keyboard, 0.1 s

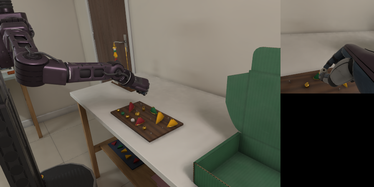R -21 322 813, -2 82 57, 100 0 3, 4, tips 13 29 104, 13 52 105, 6 38 53, -9 36 48, -18 35 43. Base. Camera 458, -3 38 93, 100 9 0

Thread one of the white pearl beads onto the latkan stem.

> a3 r10 w22 q2 x4
